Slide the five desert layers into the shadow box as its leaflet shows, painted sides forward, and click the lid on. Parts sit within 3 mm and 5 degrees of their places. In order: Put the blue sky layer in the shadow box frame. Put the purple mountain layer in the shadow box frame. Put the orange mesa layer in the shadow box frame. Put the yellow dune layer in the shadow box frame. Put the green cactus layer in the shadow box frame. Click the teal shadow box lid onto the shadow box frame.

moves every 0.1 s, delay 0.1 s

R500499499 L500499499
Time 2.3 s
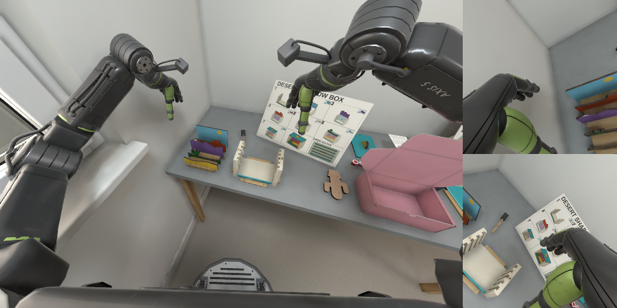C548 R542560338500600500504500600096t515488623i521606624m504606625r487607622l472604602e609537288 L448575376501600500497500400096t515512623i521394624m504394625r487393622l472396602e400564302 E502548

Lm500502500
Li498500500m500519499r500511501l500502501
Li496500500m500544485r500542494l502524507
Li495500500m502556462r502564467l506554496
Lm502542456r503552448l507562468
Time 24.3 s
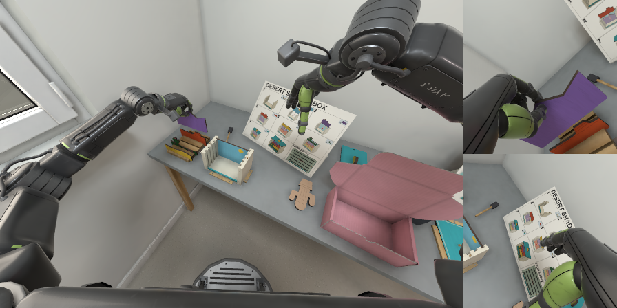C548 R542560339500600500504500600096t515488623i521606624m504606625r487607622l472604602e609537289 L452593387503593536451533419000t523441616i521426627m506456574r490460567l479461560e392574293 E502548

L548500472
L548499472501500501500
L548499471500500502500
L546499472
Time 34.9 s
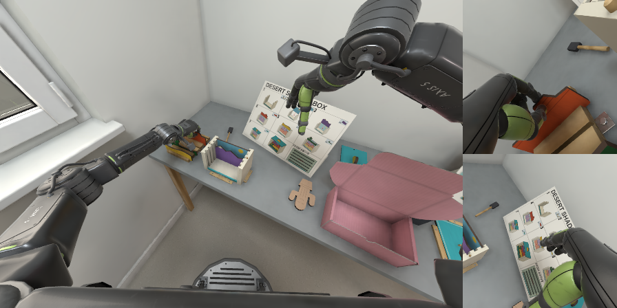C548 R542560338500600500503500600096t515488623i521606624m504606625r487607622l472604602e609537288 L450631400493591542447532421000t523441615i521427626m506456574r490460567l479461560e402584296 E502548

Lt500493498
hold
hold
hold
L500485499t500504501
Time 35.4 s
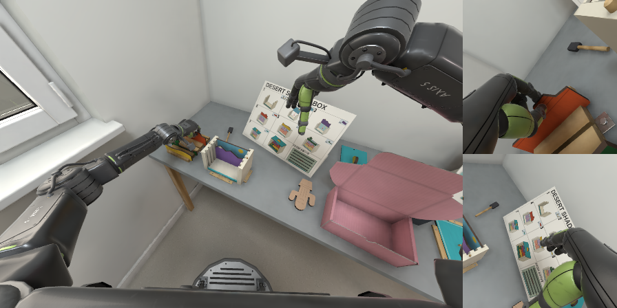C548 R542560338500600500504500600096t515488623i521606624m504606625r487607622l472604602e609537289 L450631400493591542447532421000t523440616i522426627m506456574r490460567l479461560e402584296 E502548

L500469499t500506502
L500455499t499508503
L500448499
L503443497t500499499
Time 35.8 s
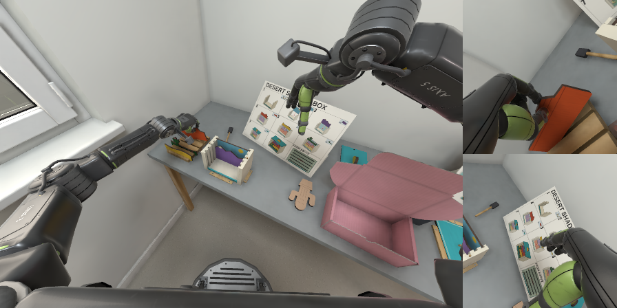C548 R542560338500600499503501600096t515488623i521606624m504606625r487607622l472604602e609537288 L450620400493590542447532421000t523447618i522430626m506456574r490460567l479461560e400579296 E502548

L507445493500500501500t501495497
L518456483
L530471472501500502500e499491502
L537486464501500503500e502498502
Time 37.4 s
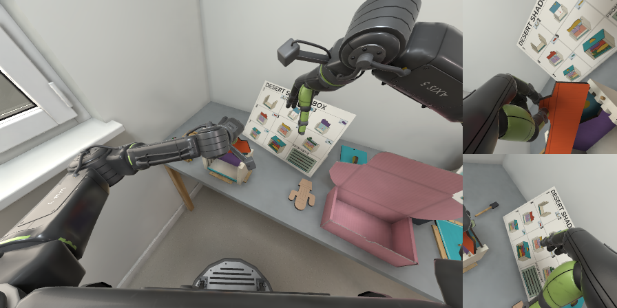C548 R542560339499600500503500600096t515488623i521606624m504606625r487607622l472604602e608537289 L498596355483588545444529422000t523447618i522431626m506456574r490460567l479461560e417576307 E502548

hold
hold
hold
hold
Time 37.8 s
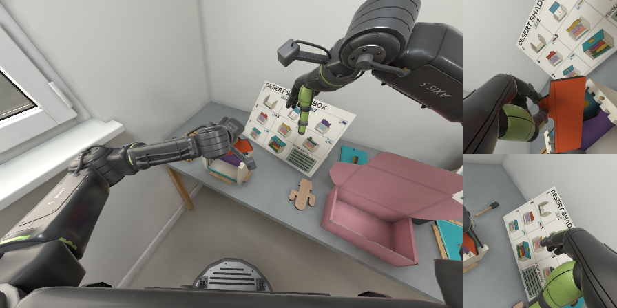C548 R542560339500600500503500600096t515488623i521606624m504606625r487607622l472604602e609537289 L498596355483588545444529422000t523447618i522431626m506456574r490460567l479461560e417576307 E502548

L498499499
hold
hold
hold
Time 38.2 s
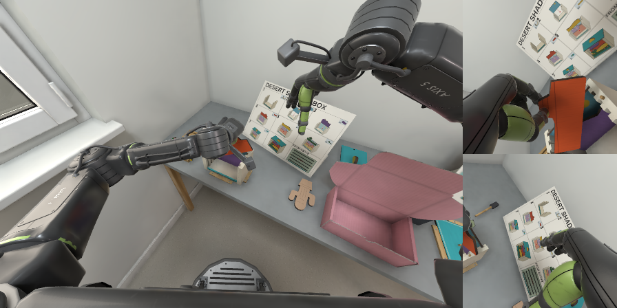C548 R542560339499600500503500600096t515488623i521606624m504606625r487607622l472604602e609537289 L498596355483588545444529422000t523447618i522431626m506456574r490460567l479461560e417576307 E502548

L501499499503501504500
L502499498505502509500
L502499498507502512500
L502499498508502513500
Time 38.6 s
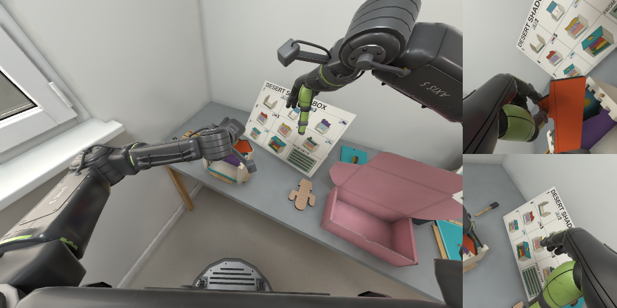C548 R542560339500600500504500600096t515488623i521606624m504606625r487607622l472604602e609537289 L498596355478585548441528424000t523447618i522431626m506456574r490460567l479461560e418576308 E502548

L502500498508502514500
L502500498508502515500
L502500498508502515500
L502500498508502514500
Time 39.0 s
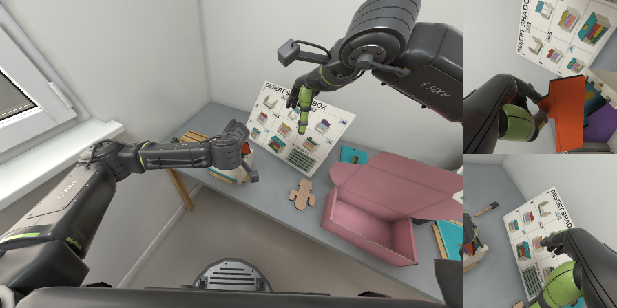C548 R542560339499600500504500600096t515488623i521606624m504606625r487607622l472604602e609537289 L498596355463572558434523429000t523447618i522431626m506456574r490460567l479461560e423573310 E502548

L502500498508502513500e512492505
L502500498507502513500
L500500499506501511500
L500500499504501507500
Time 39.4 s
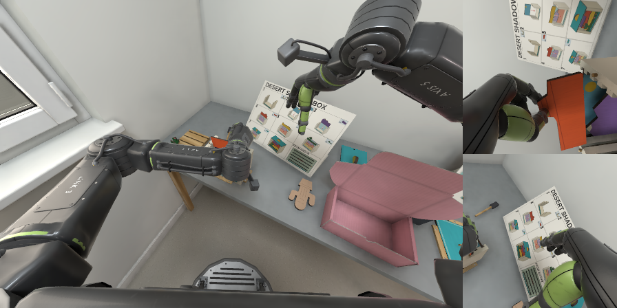C548 R542560339499600500503500600096t515488623i521606624m504606625r487607622l472604602e609537289 L499596355451556567427517433000t523447618i522431626m506456574r490460567l479461560e428570312 E502548

L499500499502501504500
hold
hold
hold
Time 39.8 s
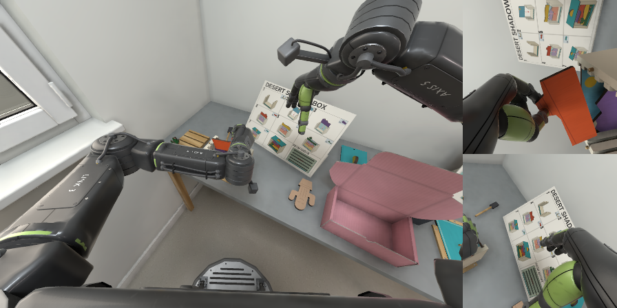C548 R542560339499600500504500600096t515488623i521606624m504606625r487607622l472604602e609537289 L499596355448549570425514435000t523447618i522431626m506456574r490460567l479461560e430570313 E502548

L498494500
L497489502
L496487503500499500500
L495487504
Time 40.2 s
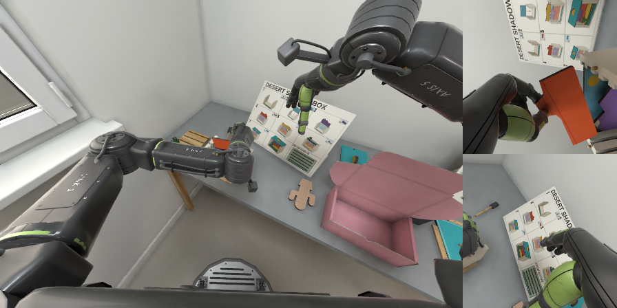C548 R542560339499600500503500600096t515488623i521606624m504606625r487607622l472604602e609537289 L499594355448550570425514435000t523447618i522431626m506456574r490460567l479461560e429569313 E502548

L493490505
L491493507499499500500
L491497508
L492499508
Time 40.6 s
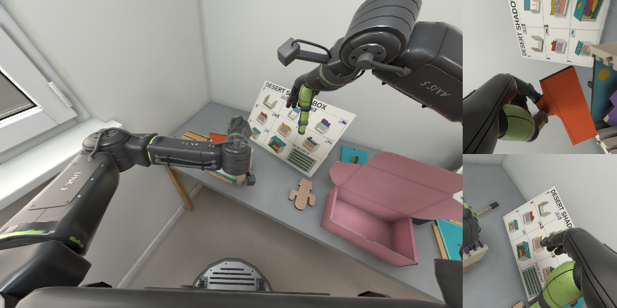C548 R542560339499600500503500600096t515488623i521606624m504606625r487607622l472604602e609537289 L496590358447550568426513434000t523447618i522431626m506456574r490460567l479461560e427566313 E502548

L494499504
hold
hold
L500499499
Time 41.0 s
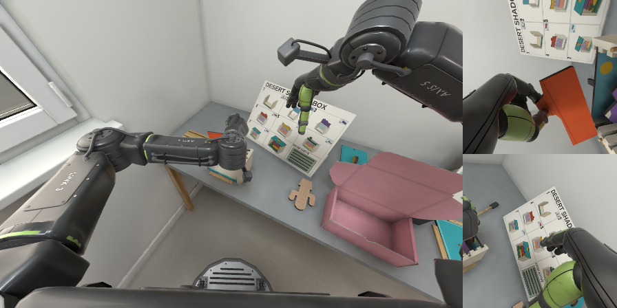C548 R542560339499600500503500600096t515488623i521606624m504606625r487607622l472604602e609537289 L494590360447550568427513433000t523447618i522431626m506456574r490460567l479461560e425566312 E502548

hold
L499501500
L500504499
L502505498
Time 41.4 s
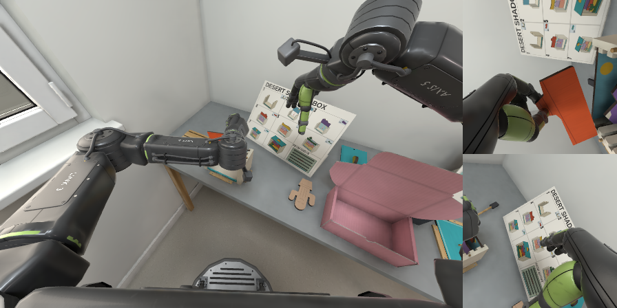C548 R542560339499600500504500600096t515488623i521606624m504606625r487607622l472604602e609537289 L494590361447550568427513433000t523447618i522431626m506456574r490460567l479461560e425566313 E502548

L505506496
L506507495
L506507495e507501501
L506507495
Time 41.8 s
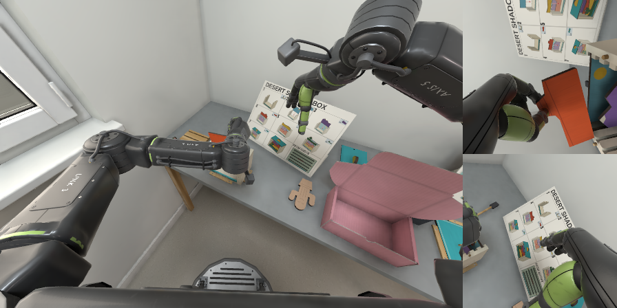C548 R542560339499600500504500600096t515488623i521606624m504606625r487607622l472604602e609537289 L496593360447550568427513433000t523447618i522431626m506456574r490460567l479461560e428568313 E502548

L506507496
L505508496
L504506496
L502505497500500500500
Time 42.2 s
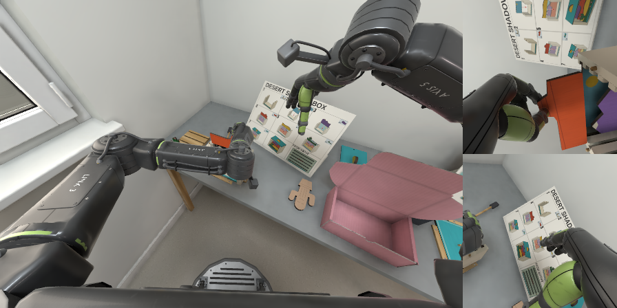C548 R542560339499600500504501600096t515488623i521606624m504606625r487607622l472604602e609537289 L499597358447550568427513433000t523447618i522431626m506456574r490460567l479461560e431570313 E502548

L501504497
L500502498
hold
hold
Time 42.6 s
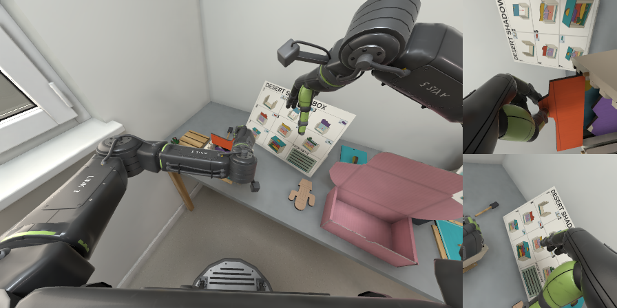C548 R542560339499600500504500600096t515488623i521606624m504606625r487607622l472604602e609537289 L500599357447550568427513433000t523447618i521431626m506456574r490460567l479461560e432571313 E502548

Lt500507504i500495500
Lt501513506
Lt501516506
Lt500508503i500495500
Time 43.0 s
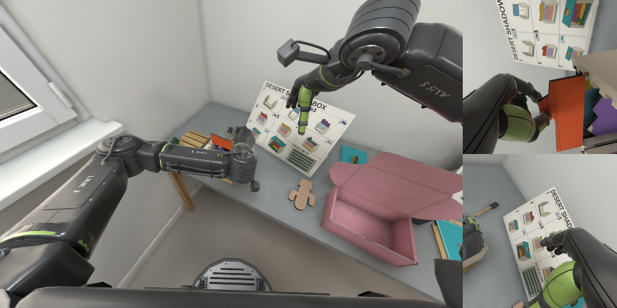C548 R542560339499600500503500600096t515488623i521606624m504606625r487607622l472604602e609537289 L500599358447550568427513433000t523455622i522427626m506456574r490460567l479461560e432571313 E502548

L499499499t498500501i500497500
hold
Lt498497499
hold
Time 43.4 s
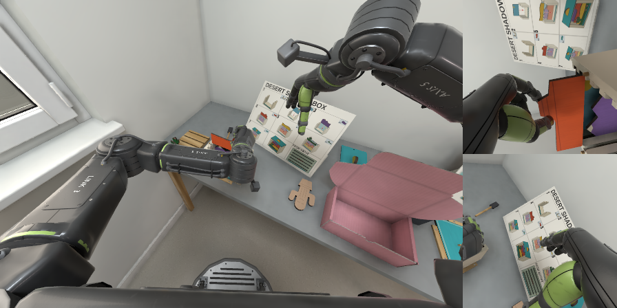C548 R542560339499600500503500600096t515488623i521606624m504606625r487607622l472604602e609537289 L500599358447550568427513433003t522458624i522424626m506456574r490460567l479461560e432571313 E502548

Lt499500500
hold
hold
hold
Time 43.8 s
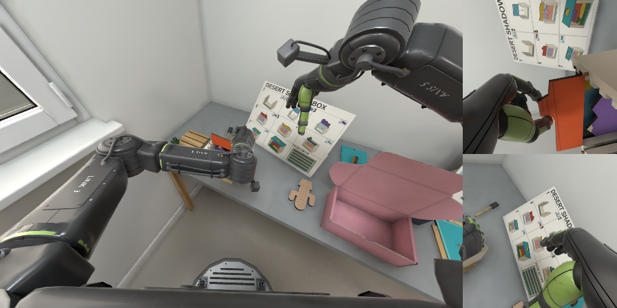C548 R542560339499600500503500600096t515488623i521606624m504606625r487607622l472604602e609537289 L500599358447550568427512433003t521458624i522424626m506456574r490460567l479461560e432571313 E502548

hold
L498499499498500495500
L497499499495499490500
L497500499494498487500
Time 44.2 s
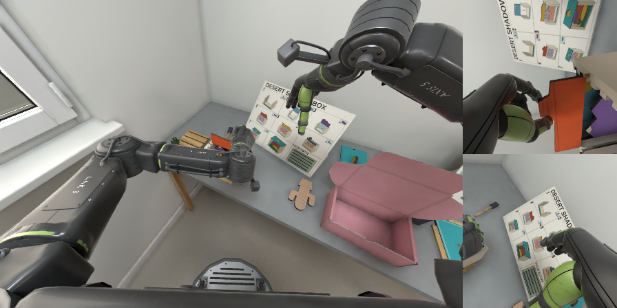C548 R542560339499600500504500600096t515488623i521606624m504606625r487607622l472604602e608537289 L500600357449554567427514433003t521458624i522424626m506456574r490460567l479461560e431572312 E502548

L497500499493499487500
L497500500493499486500
L497499500494499486500
L496500499494499487500
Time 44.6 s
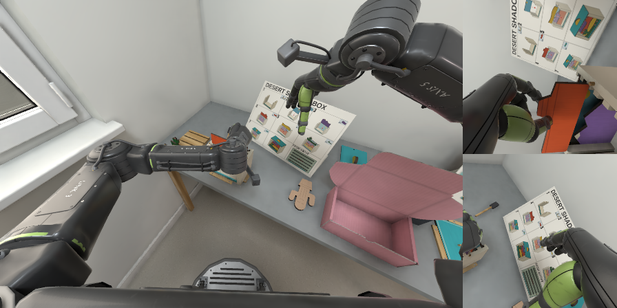C548 R542560339499600500503500600096t515488623i521606624m504606625r487607622l472604602e609537289 L500600357460570559433522429003t521458624i522424626m506456574r490460567l479461560e426575311 E502548

L497500499493499487500e487505495
L497500500493498486500
L496500500494498486500
L496501500494499486500
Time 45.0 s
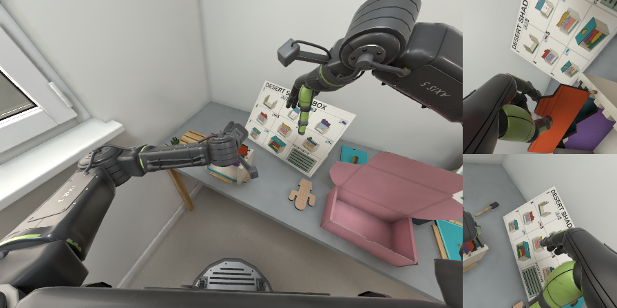C548 R542560339499600500504500600096t515488623i521606624m504606625r487607622l472604602e609537289 L499601357477583550440528425003t521458624i522424626m506456574r490460567l479461560e419578307 E502548

L496501499494499487500
L497500499494499488500
L497500499495499490500e490502495
hold
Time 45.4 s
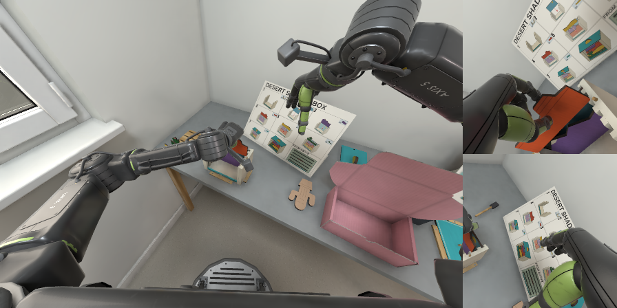C548 R542560339499600500503500600096t515488623i521606624m504606625r487607622l472604602e609537289 L499602357490590543446531422003t521458624i522424626m506456574r490460567l479461560e416581305 E502548

L499500499499500498500
hold
hold
Lt501488494
hold
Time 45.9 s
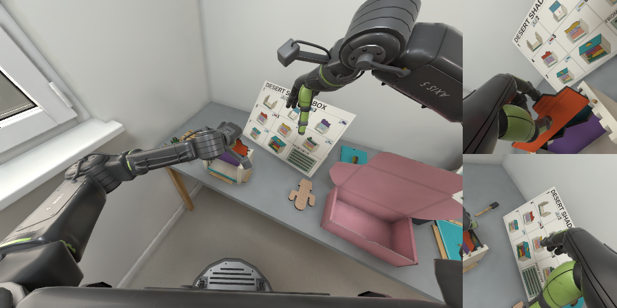C548 R542560339499600500503500600096t515488623i521606624m504606625r487607622l472604602e609537289 L499603357493591541447532421003t521458624i522424626m506456574r490460567l479461560e414581304 E502548

Lt501489495
Lt501495498
hold
hold
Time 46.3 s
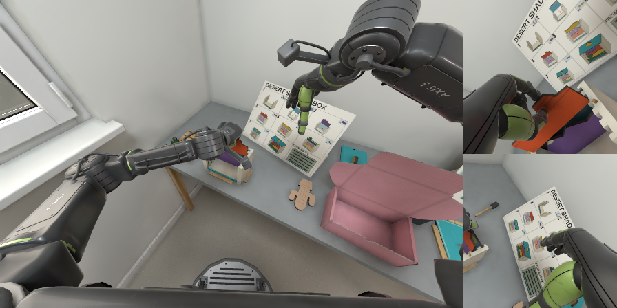C548 R542560339499600500503500600096t515488623i521606624m504606625r487607622l472604602e609537289 L499603357493591541447532421000t522445618i522424626m506456574r490460567l479461560e414581304 E502548

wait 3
Lt500496497i500505500
hold
Lt500497498i500505500
Lt500498499i500505500
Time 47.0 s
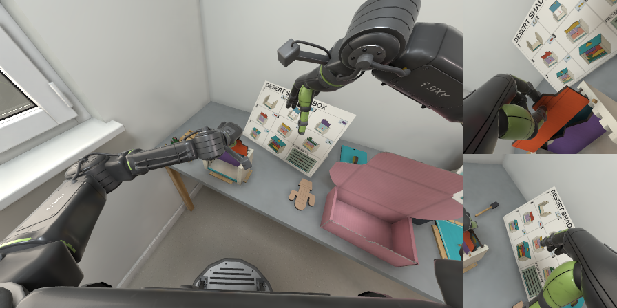C548 R542560339499600500503500600096t515488623i521606624m504606625r487607622l472604602e609537289 L499603357493591541447532421000t523442616i522426626m506456574r490460567l479461560e414581304 E502548

Lt500497499
hold
Lt500496499
Lt500496499
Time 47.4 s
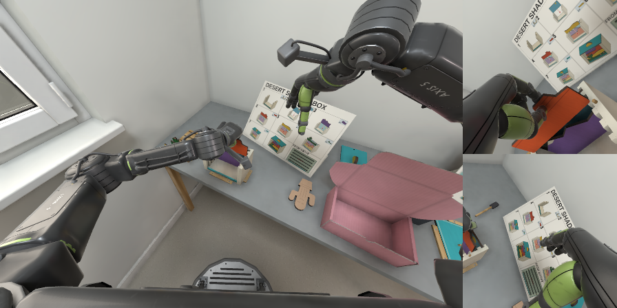C548 R542560339499600500503500600096t515488623i521606624m504606625r487607622l472604602e609537289 L499603357493591541447532421000t523442616i522427627m506456574r490460567l479461560e414581304 E502548

hold
hold
L499494499
L499490499
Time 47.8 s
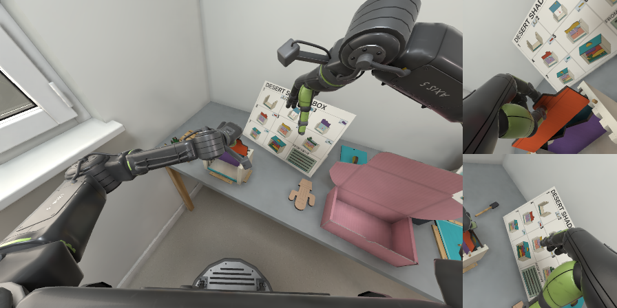C548 R542560339499600500504500600096t515488623i521606624m504606625r487607622l472604602e609537289 L499603357493591541447532421000t523441617i522426627m506456574r490460567l479461560e414581304 E502548

L500489498501500502500
L500492496502500503500
L499494496502500504500
L498497496502500504500
